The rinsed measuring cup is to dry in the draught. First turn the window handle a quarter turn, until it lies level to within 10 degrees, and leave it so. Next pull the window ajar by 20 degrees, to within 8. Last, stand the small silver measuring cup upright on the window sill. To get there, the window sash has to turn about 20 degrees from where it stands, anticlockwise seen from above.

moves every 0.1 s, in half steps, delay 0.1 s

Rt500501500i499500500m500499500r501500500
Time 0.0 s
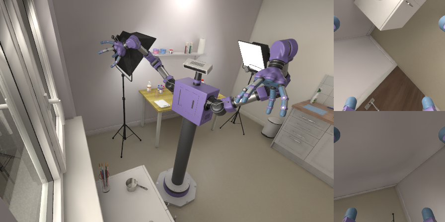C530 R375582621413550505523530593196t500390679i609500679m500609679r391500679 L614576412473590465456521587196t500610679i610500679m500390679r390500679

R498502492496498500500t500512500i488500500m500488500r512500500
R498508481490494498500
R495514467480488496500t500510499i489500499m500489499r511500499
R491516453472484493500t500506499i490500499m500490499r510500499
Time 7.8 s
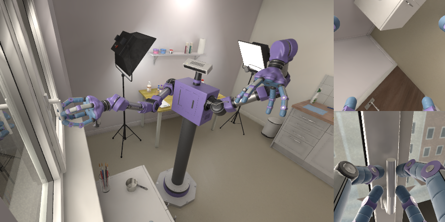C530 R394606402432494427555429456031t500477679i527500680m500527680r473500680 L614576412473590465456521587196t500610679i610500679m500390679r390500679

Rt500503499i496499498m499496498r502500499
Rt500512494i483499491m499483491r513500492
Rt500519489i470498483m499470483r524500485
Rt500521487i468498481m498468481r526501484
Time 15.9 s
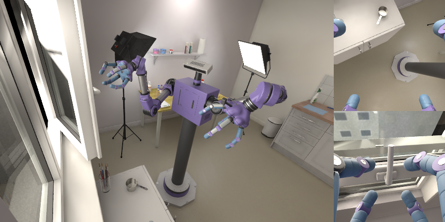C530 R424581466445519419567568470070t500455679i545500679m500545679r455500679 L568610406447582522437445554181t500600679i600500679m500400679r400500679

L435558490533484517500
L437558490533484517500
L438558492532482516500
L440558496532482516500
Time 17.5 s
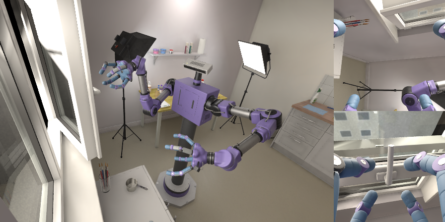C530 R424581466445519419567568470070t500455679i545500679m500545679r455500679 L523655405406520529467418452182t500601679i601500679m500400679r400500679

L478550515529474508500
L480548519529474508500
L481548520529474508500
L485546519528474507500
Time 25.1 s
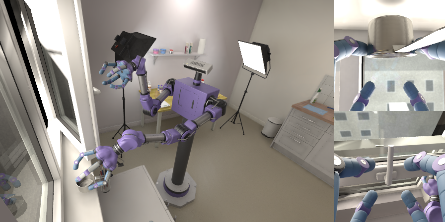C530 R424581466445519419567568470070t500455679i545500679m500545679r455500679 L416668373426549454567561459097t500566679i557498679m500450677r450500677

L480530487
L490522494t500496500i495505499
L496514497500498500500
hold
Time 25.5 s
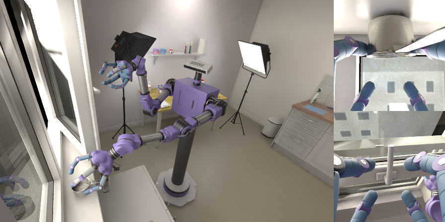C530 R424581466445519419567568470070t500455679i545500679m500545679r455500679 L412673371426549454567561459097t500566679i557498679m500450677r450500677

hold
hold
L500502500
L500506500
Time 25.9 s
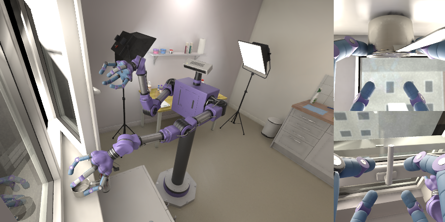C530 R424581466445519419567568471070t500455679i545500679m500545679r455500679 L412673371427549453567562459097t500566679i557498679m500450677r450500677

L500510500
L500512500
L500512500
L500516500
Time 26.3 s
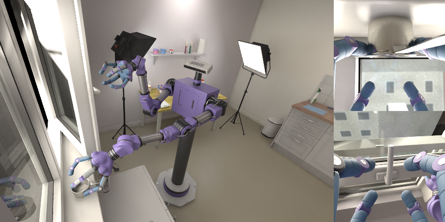C530 R424581466445519419567568470070t500455679i545500679m500545679r455500679 L412674371427549453567562459096t500565679i557498679m500450677r450500677

L500518500
L500496500
Lt500495499
hold
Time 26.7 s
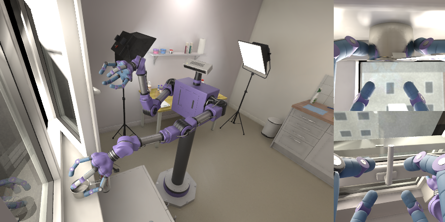C530 R424581466445519419567568471070t500455679i545500679m500545679r455500679 L412675371427549453567562459096t500565679i556499679m500450677r450500677

hold
Lt500497499
hold
L500498500t500498500i498502500
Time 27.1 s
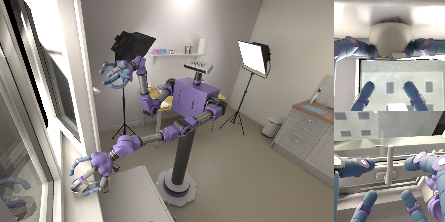C530 R424581466445519419567568471070t500455679i545500679m500545679r455500679 L412675371427549453567562459096t500565678i557499679m500450677r450500677

Lt500499500i500499500
L499496498t500502500i502500500m500498500r498500500
L500494500t500504500i504500500m500495500r495500500
L501492502t500510500i513501500m500483501r483500501
L507494505t500515500i520501500m500476501r476500501
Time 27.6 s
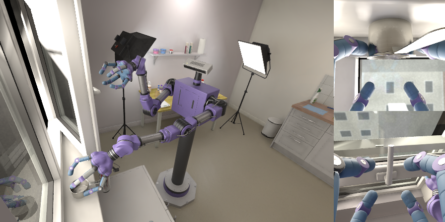C530 R424581466445519419567568471070t500455679i545500679m500545679r455500679 L412674371427549453567562459102t500568679i560499679m500446677r446500677

L516488510t500509500i516501500m500480501r480500501
L528480517t500502500
L539468525m500495500r495500500
L550458534
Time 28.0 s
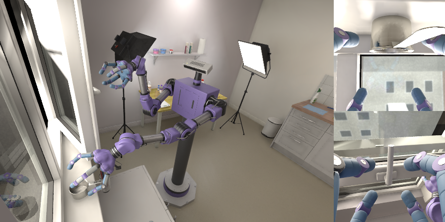C530 R424581466445519419567568471070t500455679i545500679m500545679r455500679 L415671373427549453567562459134t500579679i577500679m500425679r425500679

L556452537
L558450536
L554452534
L542462526
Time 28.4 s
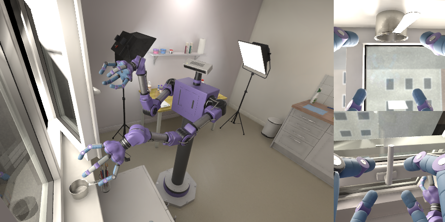C530 R424581466445519419567568471070t500455679i545500679m500545679r455500679 L428660381427549453567562459135t500577679i578500679m500423679r423500679

L527474518
L512486507
hold
hold
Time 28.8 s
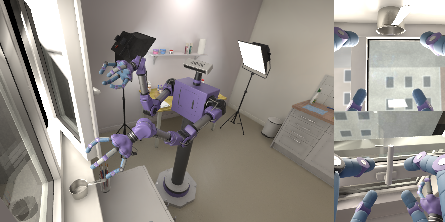C530 R424581466445519419567568471070t500455679i545500679m500545679r455500679 L433656384427549453567562459135t500577679i578500679m500423679r423500679

hold
hold
hold
hold
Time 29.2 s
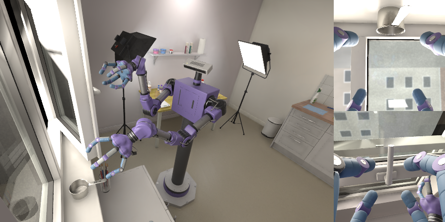C530 R424581466445519419567568471070t500455679i545500679m500545679r455500679 L433656384427549453567562459135t500577679i578500679m500423679r423500679

hold
hold
hold
hold
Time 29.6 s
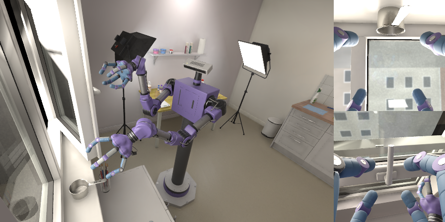C530 R424581466445519419567568470070t500455679i545500679m500545679r455500679 L433656384427549453567562459135t500577679i578500679m500423679r423500679

done
